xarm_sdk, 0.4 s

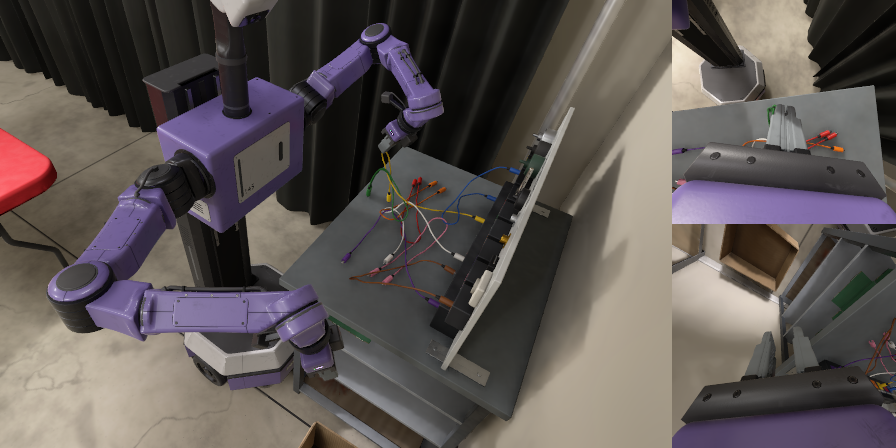R 543 -296 932, 20 21 -96, -72 70 0, 27. L 307 318 991, -46 12 -88, 26 97 0, 2. Base. Camera 700 -607 1674, -34 61 -72, 82 56 8
right.set_servo_cartesian([542.9, -295.9, 931.6, 179.9, 17.1, -134.2])
right.set_gripper_position(248)
left.set_servo_cartesian([307.3, 317.5, 990.5, 180.0, -28.4, 164.9])
left.set_gripper_position(19)
base.move(0.0, 0.0, 0.0)

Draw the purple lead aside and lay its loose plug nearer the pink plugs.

right.set_servo_cartesian([542.8, -295.9, 931.6, 179.9, 17.1, -134.2])
left.set_servo_cartesian([335.5, 279.4, 953.4, 179.9, -28.4, 180.2])
left.set_gripper_position(0)
base.move(0.2, 0.0, 0.0)
